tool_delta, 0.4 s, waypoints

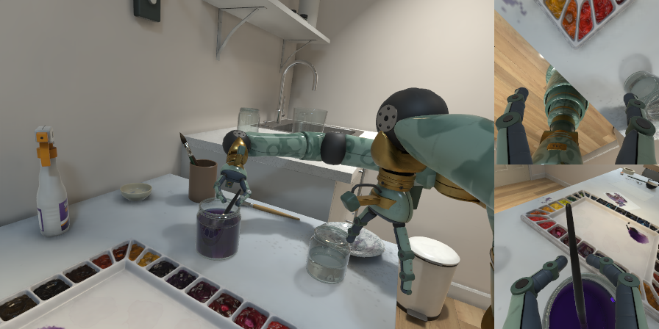R -10 215 481, 1 43 -90, -97 -22 -12, 16, tips 0 -14 96, 0 13 96. L 179 194 298, 0 100 0, -27 0 96, 83, tips 0 50 96, 0 -49 97. Camera 1124, 3 28 96, 100 -9 0

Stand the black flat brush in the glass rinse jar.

R507502467500500500526t500486500i500513500 L500500500500500500500
